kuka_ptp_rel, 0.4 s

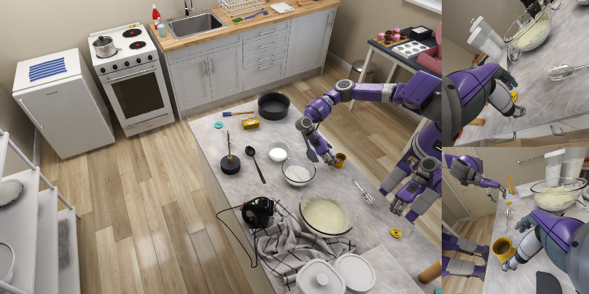R joints 69 70 -61 77 135 -85 -45, 374 -314 93, -58 41 -71, 58 82 0, 87, tips 15 -4 125, 21 98 126, 4 97 125, -12 99 122. L joints 93 31 -98 136 26 -106 96, 386 56 80, 9 15 -99, -100 3 -9, 54, tips 15 -12 124, 21 -81 126, 4 -81 125, -12 -82 122. Torso joints 467. Base. Camera 1323 168 1209, -34 -58 -73, -82 57 -7

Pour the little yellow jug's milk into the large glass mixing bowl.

R: PTP_REL {A1 -6.82, A2 1.16, A3 -0.83, A4 5.26, A5 0.38, A6 7.47, A7 -3.08}
R: GRIP(72.2)
R: SET_thumb({thumb_x 0.1, thumb_y 11.1, thumb_z 0.6})
R: SET_index({index_x 0.0, index_y -6.6, index_z 0.6})
R: SET_middle({middle_x 0.0, middle_y -4.3, middle_z 0.0})
R: SET_ring({ring_x 0.0, ring_y -3.4, ring_z 0.0})
L: GRIP(53.9)
